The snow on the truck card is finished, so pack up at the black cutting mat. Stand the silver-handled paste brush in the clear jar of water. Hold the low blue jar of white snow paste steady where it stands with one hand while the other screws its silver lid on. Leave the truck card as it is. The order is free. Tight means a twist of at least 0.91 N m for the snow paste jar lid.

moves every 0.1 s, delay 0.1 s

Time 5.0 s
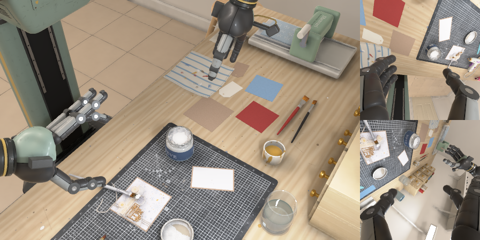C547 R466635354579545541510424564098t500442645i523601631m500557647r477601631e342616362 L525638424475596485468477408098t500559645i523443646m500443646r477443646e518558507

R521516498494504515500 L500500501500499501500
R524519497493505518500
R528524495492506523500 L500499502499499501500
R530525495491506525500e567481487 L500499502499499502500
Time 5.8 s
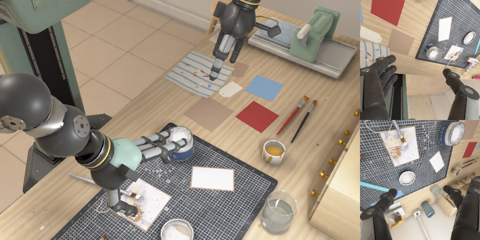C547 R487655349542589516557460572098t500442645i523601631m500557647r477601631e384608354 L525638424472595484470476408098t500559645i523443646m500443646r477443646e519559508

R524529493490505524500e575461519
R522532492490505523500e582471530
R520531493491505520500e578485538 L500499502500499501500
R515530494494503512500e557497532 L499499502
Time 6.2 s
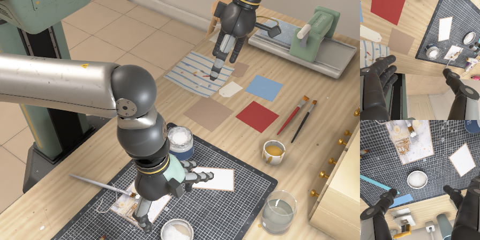C547 R496669344510599499570493571098t500442645i523601631m500557647r477601631e414592362 L526638424472595484471476407098t500559645i523443646m500443646r477443646e519560508

R510526496e530504519
R503517498 L498499501499500500500
hold
L499499501
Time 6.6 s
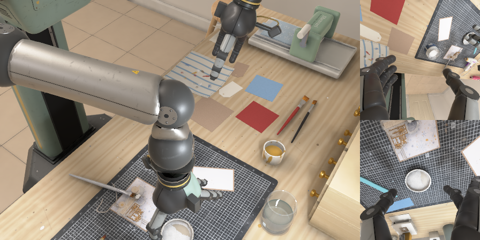C547 R500677342504600495572500570098t500442645i523601631m500557647r477601631e429591371 L526638424471594483472475407098t500559645i523443646m500443646r477443646e519560509

L499500501
hold
hold
R498499502 L499499502
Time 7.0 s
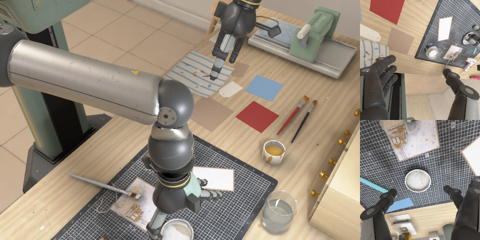C547 R500677342504600495572500570098t500442645i523601631m500557647r477601631e429591371 L526638424471594483472475407098t500559645i523443646m500443646r477443646e520560509

L498499502
R498498502
hold
hold
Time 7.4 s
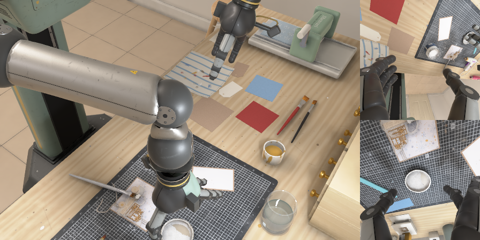C547 R500677342504600495572500570098t500442645i523601631m500557647r477601631e429591370 L525638424471594483472475407098t500559645i523443646m500443646r477443646e520560509

R499502501t500501500i500502498r500502498
R498512499t500504500m500496500e505504503
R498523498t500505500m500495500e506509503
R498526498i500502498m500495500r500502498e507514505
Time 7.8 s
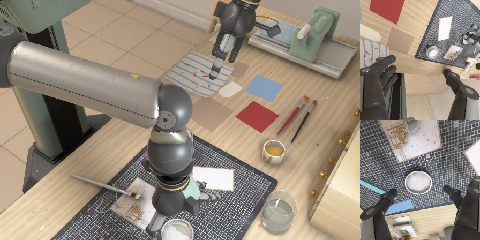C547 R499681342504600495572500570094t500443645i523601631m500555647r477601631e429592370 L525638424471594483472475407098t500559645i523443646m500443646r477443646e520560509

R499523499t500503500
R499513500t500501500i500502498m500496500r500502498
Rt500509501i500499500m500483500r500499500 L499499502
Rt500501500i500502498m500499500r500502498
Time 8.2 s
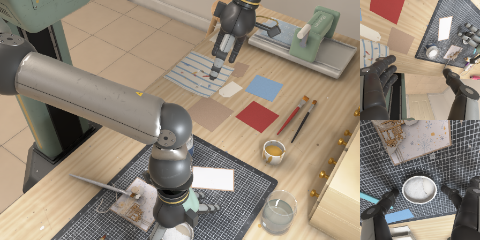C547 R499689341504600496571500570088t500446645i523600632m500551646r477600632e430596371 L525638424471594483472475407098t500559645i523443646m500443646r477443646e520560509

Rt500504500m500495500
Rt500511500i500502498m500486499r500502498 Lt500497500i500503500m500503500r500503500
Rt500522498i500499501m500470495r500499501 Lt500495501i500503501m500503501r500503501
Rt500533494i500496503m500454486r500496503 Lt500498500i500502500m500502500r500502500
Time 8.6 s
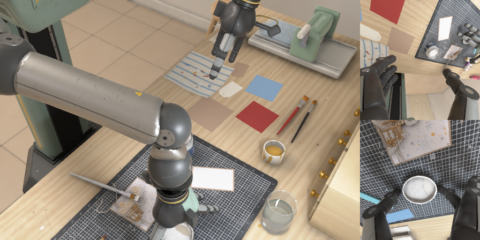C547 R499689341504600495572500570070t500452645i523598634m500540646r477598634e430596371 L525638424471594483472475407096t500557645i523444646m500444646r477444646e520560509

Rt500533493i500495504m500460486r500495504 Lt500497500i500502500m500502500r500502500
R499498502t500534493i500495504m500459483r500495504 L499499501500499501500t500494500i500504500m500504500r500504500
R499485504i500494504r500494504 L499499501500496504500t500490501i500506501m500506501r500506501
R498470506501501498500i500496503m500459482r500496503e492480496 L499499501500493507500t500502499i500499500m500499500r500499500
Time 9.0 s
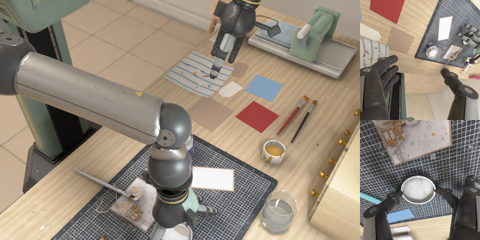C547 R499688341504600496571500570063t500455645i523592638m500536646r477592638e430596371 L525638424470594483474474407087t500553645i523448646m500448646r477448646e520560509

R495459512505502491500e470475483 L499498501501487513500t500504499
R491456519510503484500t500532493i500497502r500497502e446482472 L498497501501482518500
R489459524514504479500i500499501r500499501e433496470 L496497499500480520500t500503500
R489466527517505477500e429512474 L495498499500481521500
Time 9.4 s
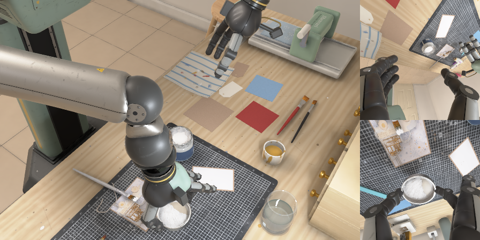C547 R497672347520598505572482566063t500456645i523588640m500537645r477588640e416587363 L525637424455586475500472404090t500555645i523447647m500447647r477447647e523566512

R490473528518505477500 L496499499501483521500
R491476529519505476500 L496500499501483521500
R491480530520504477500 L496500499500485520500
R491482532520504477500 L495501500499487520500
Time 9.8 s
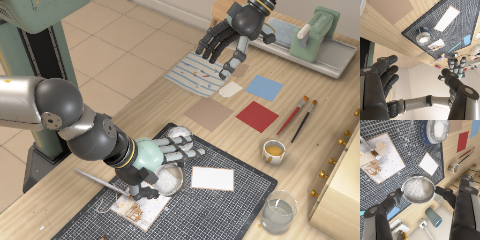C547 R494661360551581527564443551063t500456645i523587641m500537645r477588641e386594354 L523637423440570461533478408092t500556645i523446646m500446646r477446646e529579519

R492484533521503478500 L494501498499488521500
R492485533522503478500 L494502498500489520500
R493487534522503478500 L494503497500491520500
R494488535522502479500 L492503496499493520500
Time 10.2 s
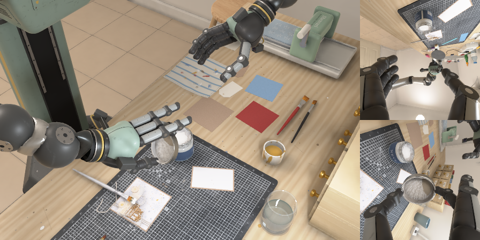C547 R491653375574550545544413525063t500456645i523587641m500537645r477587641e364605354 L520637421429549449553490416092t500556645i523446646m500446646r477446646e533594527

R496489535522501479500 L490504495498494519500
R498490536522501479500e493520505 L488506493498496518500
R500491535521500480500 L486506491498498517500
R502492533520499482500 L483507489499499515500
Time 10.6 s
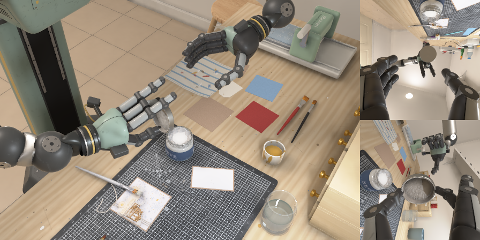C547 R489647390584511553517402494063t500456645i523587641m500537645r477587641e354613357 L516639418423527443560504420092t500556645i523446646m500446646r477446646e533609529

R504495525515500486500 L481506488499499510500
R506496518510500491500 L481504488
R504497511505500495500 L487502493499500501500
R502499505502500498500
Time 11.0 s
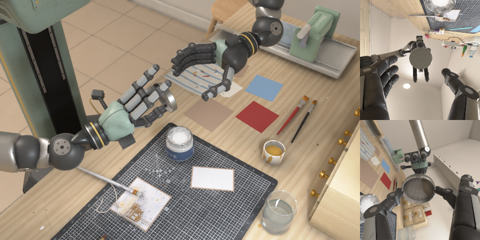C547 R491645400583486553500403474063t500456645i523587641m500537645r477587641e358622358 L508641412420517442560510421092t500556645i523446646m500446646r477446646e530619527

R500500501 L499500502500500500500
hold
hold
L500499501
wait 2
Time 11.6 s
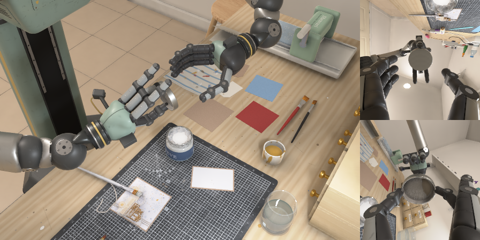C547 R491645400583485553500404473063t500456645i523587641m500537645r477587641e359624358 L508642412420517442560510421092t500556645i523446646m500446646r477446646e530620526

R500499501
hold
R500499501
hold
L495500498t500495500i500504500m500504500r500504500
L486502492i500502500m500502500r500502500
L479504487t500487500i500506500m500506500r500506500
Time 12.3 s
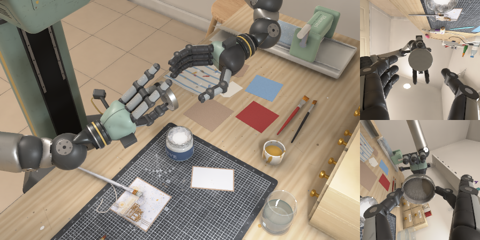C547 R492645400583485553500404473063t500456645i523587641m500537645r477587641e359624358 L507642411420517442560510421089t500554645i523448646m500448646r477448646e530620526

L477503485t500498500i500502500m500502500r500502500
L479503487t500497500i500504500m500504500r500504500
L482503489t500490499i500508500m500508500r500508500
L488502493t500503500i500499500m500499500r500499500
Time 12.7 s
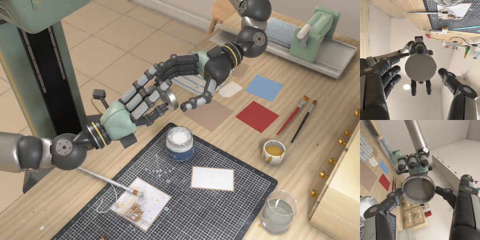C547 R492645400583485553500404473063t500456645i523587641m500537645r477587641e359624358 L498644404420517442560510421079t500548645i523452646m500452646r477452646e528624522

L494500498t500504500i500497500m500497500r500497500
Lt500507500i500496500m500496500r500496500
hold
Lt500502500
hold
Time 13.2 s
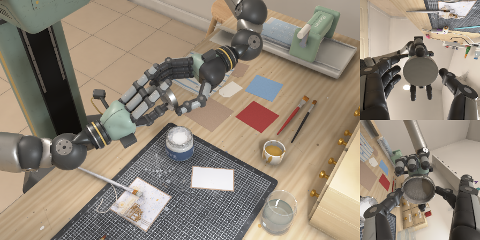C547 R492645400583485553500404473063t500456645i523587641m500537645r477587641e359624358 L496644403420517442560510421082t500551645i523451646m500451646r477451646e528625520

Lt500496500i500502500m500502500r500502500
Rm500459484 Lt500494500i500505500m500505500r500505500
Li500505500m500505500r500505500
Li500505500m500505500r500505500
Li500505500m500505500r500505500
Li500505500m500505500r500505500
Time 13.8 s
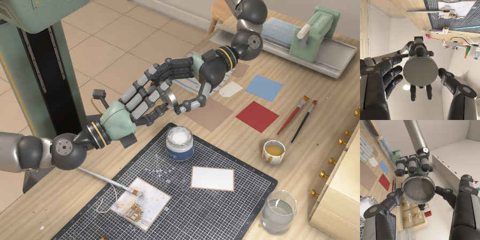C547 R492645400583485553500404473063t500456645i523587641m500537645r477587641e359624358 L496644403420517442560510421073t500546645i523456646m500456646r477456646e528625520

Lt500498500i500505500m500505500r500505500
Lt500497500i500505500m500505500r500505500
Lt500496500i500505500m500500501r500505500
Lt500501500i500505500r500505500
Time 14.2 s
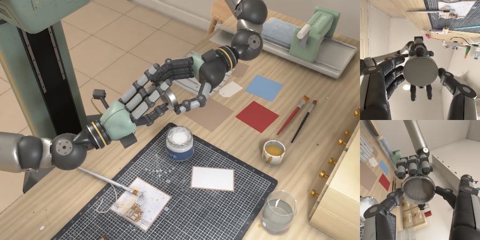C547 R492645400583485553500404473063t500456645i523587641m500537645r477587641e359624358 L496644403420517442560510421068t500546645i523461646m500460647r477461646e528625520

Li500505500r500505500
Li500505500m500500499r500505500
Li500505500r500499500
Li500505500r500499500
Lt500488499i500504499m500506499r500506499
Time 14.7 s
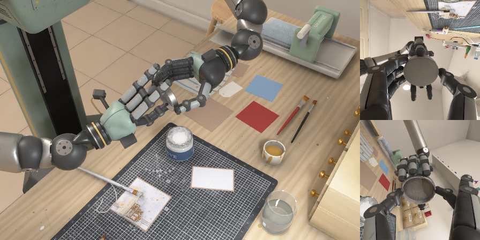C547 R492645400583485553500404473063t500456645i523587641m500537645r477587641e359624358 L495644403420517442560510421070t500547645i523468647m500459646r477465647e528625520

Lt500476497i500511498m500512499r500513498
Lt500466492i500517496m500517498r500518496
Lt500468493
Lt500467492i500519495m500519497r500519496
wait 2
Rt500517498m500478495
R499500500t500500499i500501500m500499500r500501500
Rt500499500m500500501
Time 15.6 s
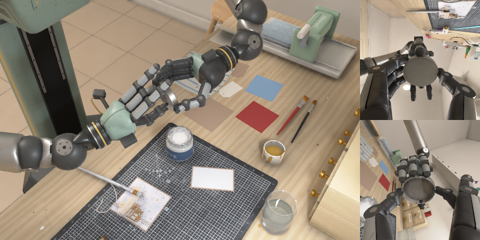C547 R492645400583485553500404473064t500456645i523587641m500537645r477587641e359624358 L496644403420517442560510421064t500543645i523469646m500461646r477467646e528625520

R499499501m500500502
Rt500500501
R498499500t500499501i500499501m500500501r500499501 L501499502
R490501494t500496501i500499501m500504501r500499501 L507500506
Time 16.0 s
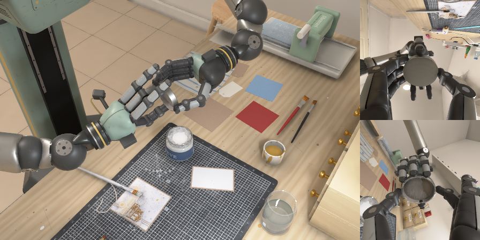C547 R491645400583485553500404473069t500453645i523588641m500540647r477588641e359624358 L496644403420517442560510421064t500543645i523469646m500461646r477467646e528625520

R481504488501500501500t500491500i500507495m500512500r500507495 L513502510502500498500
R475507484508502506500t500489500m500515500 L518509513508501490500
R474510484516505512500t500488499i500512491m500516499r500512491 L520515512515502482500
R479513488521506516500 L516515507519501478500
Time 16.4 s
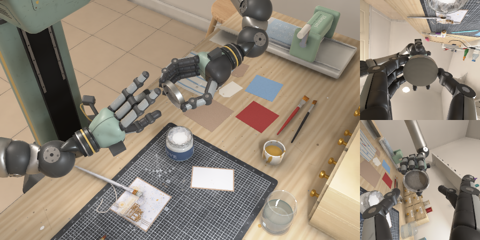C547 R485647395585486551503405468085t500446645i523590639m500549647r477590639e353621359 L500647406421524443560511421064t500543645i523469646m500461646r477467646e529621521

R486516494524505518500 L508513502520499476500
R492518498525505518500t500498500 L502511499520497475500
R496520500524504517500i500504496r500504496 L498508496520495475500
R497521501524504516500i500503497m500501500r500503497 L495505494520494475500
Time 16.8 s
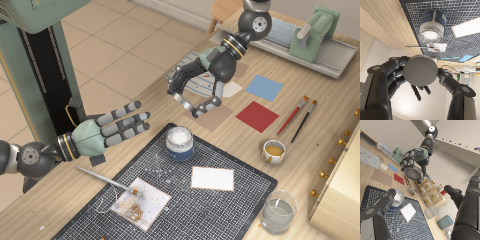C547 R478654390591494540522424438102t500439645i523599632m500559647r477599632e345618361 L505654407436563456565513425064t500543645i523469646m500461646r477467646e530603513

R498523501525504517500i500503497r500503497e502501499 L492504492520494475500e481457457
R499525502525503517500i500503498r500503498 L490504491520494475500e470449452
R501526502524503517500 L489504491520493475500e459448448
R502529503523503517500i500503497r500503497 L489506491518493476500e448454445
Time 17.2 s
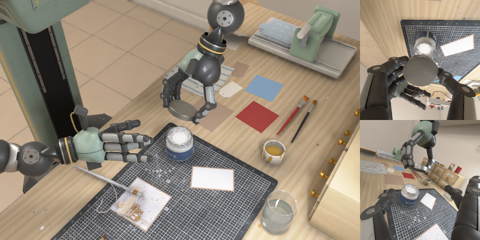C547 R478664390594504535533459415104t500438645i523600632m500560647r477600632e345619362 L504657404468591476576510435064t500543645i523469646m500461646r477467646e523584496

R504529504522503516500 L490509491516493479500e441466445
R507528505516502512500i500501499 L493513493511495486500e453484459
R509524505510501508500 L495516496506498492500
R507514504505501504500 L498512500502499497500
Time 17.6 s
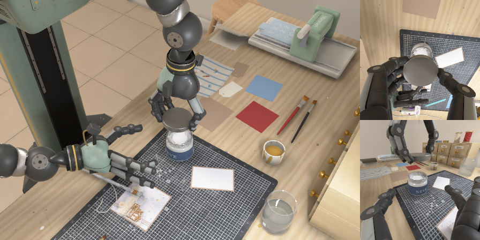C547 R479677391593515534535495407104t500438645i523602629m500560647r477602629e349623361 L500661400497600498583501444064t500543645i523469646m500461646r477467646e502570475

hold
L499499502500500500500
R499498501499500500500
hold
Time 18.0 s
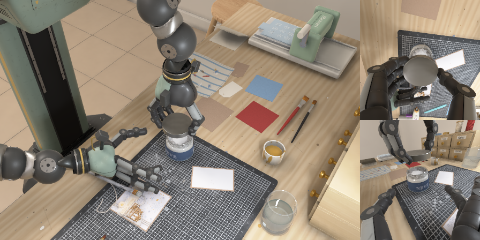C547 R481681392592517534534501406104t500438645i523603629m500560647r477603629e351625361 L500664400500600500583500445064t500543645i523469646m500461646r477467646e499571472

R501499502t500502500m500498500 L499501501
R510502507t500505500m500495500 L500509501
R521504513 L500516501
R527506515t500504500m500496500 L500512502
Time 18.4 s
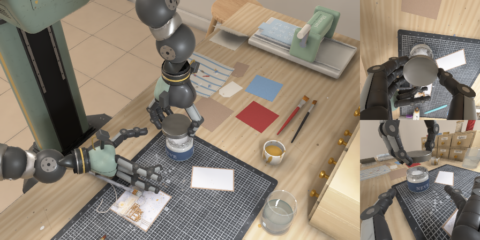C547 R482682393592517534534500406100t500440645i523603629m500558647r477603629e352626361 L500666400500600500583500445064t500543645i523469646m500461646r477467646e499572472

R529506514 L500505502
R525505512t500503501i500499501m500491501r500499501
R520503509t500499500i500501500m500499500r500500501
R511501505t500501500m500499500
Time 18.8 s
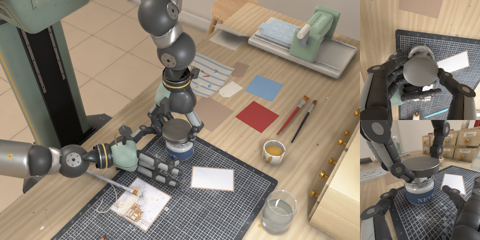C547 R494685399592517534535500406092t500443645i523602629m500553647r477603629e362634362 L500669400500600500583500445064t500543645i523469646m500461646r477467646e500574472

Rm500503500
hold
Rm500502500r500501499
hold
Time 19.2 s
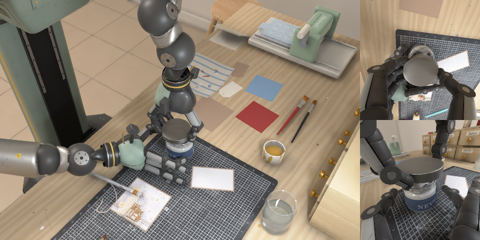C547 R497685400592517534535500406092t500444645i523602630m500554647r477601630e364635362 L500669400500600500583500445064t500543645i523469646m500461646r477467646e500574472

hold
hold
L500498502
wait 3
Rt500504500i500501499m500497500 L500499501
Rt500505500m500496500
Rt500505500m500496500
Rm500496500
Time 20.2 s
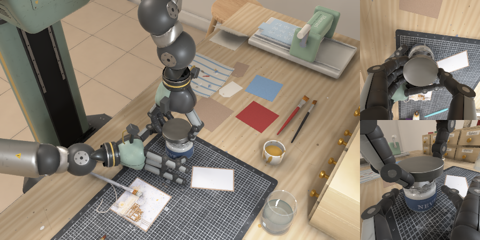C547 R497685400592517534535500406085t500448645i523601630m500551647r477601630e364635362 L500669400500600500583500445064t500543645i523469646m500461646r477467646e500574472

Rm500496500
Rt500502500m500496500
Rt500503500m500495500
Rt500503500m500495498
Rt500504500m500495497
Rm500495493
Rt500503499m500501500
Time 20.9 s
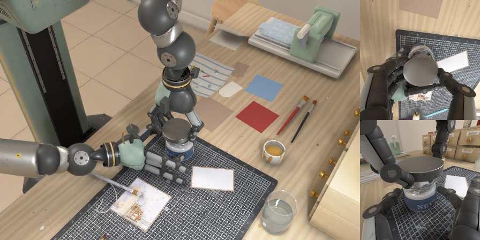C547 R497685400592517534535500406072t500452645i523601630m500542645r477601630e364635362 L500669400500600500583500445064t500543645i523469646m500461646r477467646e500574472

Rt500503498m500501502
Rm500502503
Rt500510500i500499500m500481495r500499500
Rt500521498i500497502m500465487r500497502
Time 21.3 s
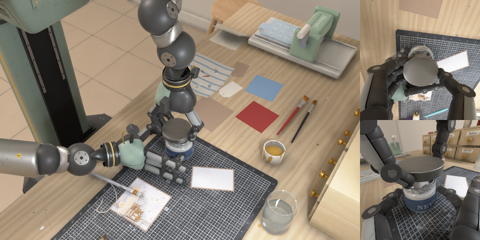C547 R497685400592517534535500406070t500455644i523601630m500543645r477601631e364635362 L500669400500600500583500445064t500543645i523469646m500461646r477467646e500574472

Rt500531495i500494505m500455481r500494505
Rt500533494i500495504m500460484r500495504
Rt500534493i500496503m500461482r500496503
Ri500496502r500496502
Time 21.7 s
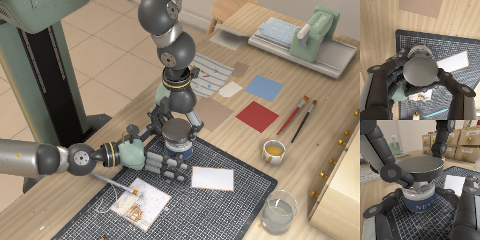C547 R497685400592517534535500406065t500455644i523593637m500538642r477593637e364635362 L500669400500600500583500445064t500543645i523469646m500461646r477467646e500574472

Ri500497502r500497502
hold
L501502504499500501500
L502507507498500502500
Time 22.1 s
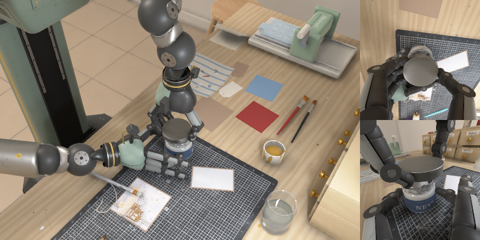C547 R497685400592517534535500406064t500456644i523587641m500538641r477587641e364635362 L500669400500600500583500445064t500543645i523469646m500461646r477467646e500574472

L503511507497500502500
L502513506
L500514503
L499513502
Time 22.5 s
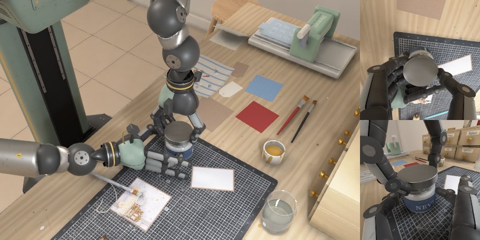C547 R497685400592518534535500406064t500456644i523587641m500538641r477587641e364635362 L501674402498600497583500445064t500543645i523469646m500461646r477467646e505576475

L500509502
L500504502
Rm500461484r500502499
hold
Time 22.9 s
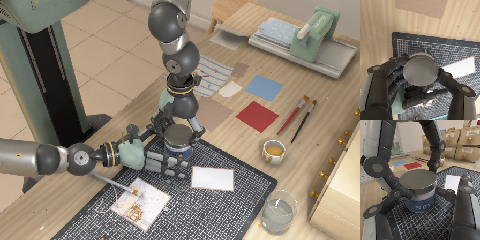C547 R497685400592518534535500406064t500456644i523587641m500538641r477587641e364635362 L501677402498600497583500445064t500543645i523469646m500461646r477467646e505578475

L500503502500500500500
R500500501 L500503502500504500500
L500502502500510500500
R500501501 L500502502500519500500
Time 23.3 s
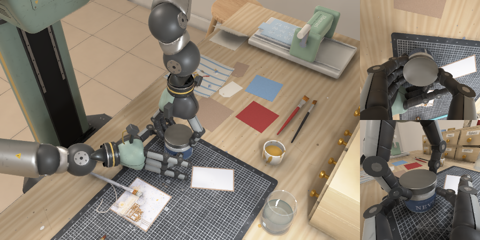C547 R497685400592517534535500406064t500456644i523587641m500538641r477589640e364635362 L501677402497600497581501441064t500543645i523469646m500461646r477467646e505578474

L500502502500529500500
L500503502500536500500
L500503502500539500500
L500503502500538500500
